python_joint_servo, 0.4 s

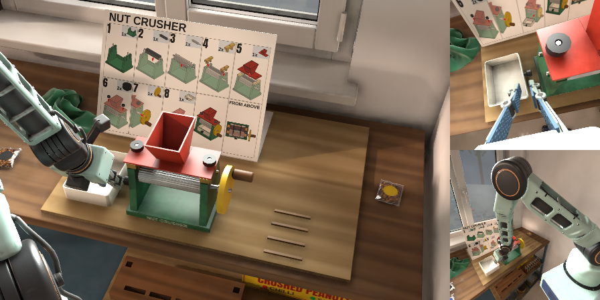R joints -62 51 -24 123 -9 -18 -137, 453 282 79, 47 14 -87, 29 -96 0, 23. Torso joints 450. Base. Camera -100 -344 948, 61 37 -70, 52 -85 0
arm.servo_j([-1.082, 0.893, -0.426, 2.152, -0.164, -0.308, -2.390])
arm.gripper.move(0.023)
torso.move(0.450)
base.move(0.000, 0.000, 0.000)

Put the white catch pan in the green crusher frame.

arm.servo_j([-1.063, 0.982, -0.413, 2.093, -0.159, -0.339, -2.374])
